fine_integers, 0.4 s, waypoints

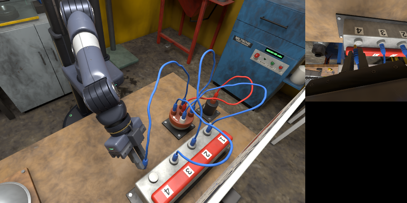R 734 -157 170, 58 10 -81, -35 93 -13, 14. Base. Camera 886 -295 661, -47 48 -74, 66 75 7
73408,-15744,16969,-5062,24565,-216,1424,0,0,0

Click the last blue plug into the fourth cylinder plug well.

76428,-14729,15598,-4587,24738,1591,38,-7,4,0
